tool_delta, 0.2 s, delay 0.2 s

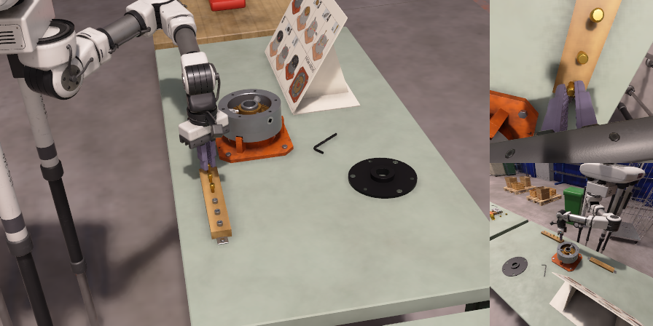R -147 930 1426, 0 100 0, -78 0 -62, 11. Base. Camera 976, -3 55 84, 100 6 0

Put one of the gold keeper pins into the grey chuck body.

R497495439500500500489 B500500500
